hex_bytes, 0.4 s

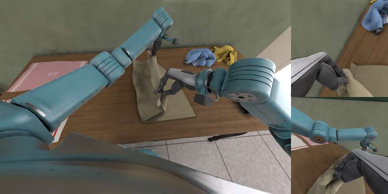R 61 301 210, -45 89 -4, -36 -14 92, 0, tips 15 39 124, 22 51 126, 7 52 125. L 54 361 550, -20 98 3, -16 0 -99, 0, tips 16 -29 124, 20 -42 123, 5 -41 122. Base. Head 15 58. Camera 1293, 0 85 53, 100 0 0

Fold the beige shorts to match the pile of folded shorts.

5A57357DC77EA0A891FFF80080080080080080080080080085B7EA8537EC79E799FFF800800800800800800800800800800800800800800
